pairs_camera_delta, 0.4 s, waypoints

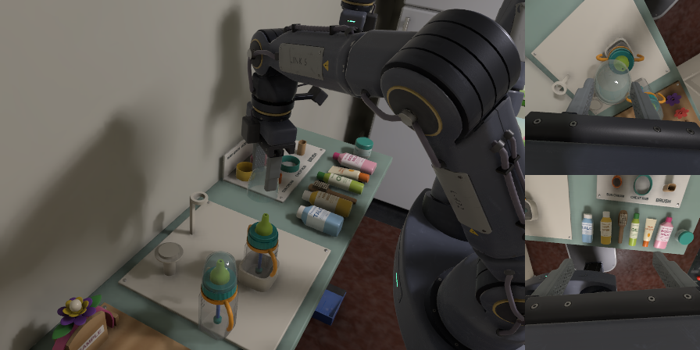R 178 -238 946, -9 83 56, 28 -52 81, 110. L 3 -1 779, -9 82 56, 37 55 -75, 50. Camera 676, 9 -82 -56

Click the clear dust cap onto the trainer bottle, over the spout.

R: position x=-1 y=+0 z=+0 rotation rx=+0.1 ry=+0.0 rz=+0.0 | L: position x=+4 y=+51 z=+15 rotation rx=+0.7 ry=-7.2 rz=-5.4 grip=-2
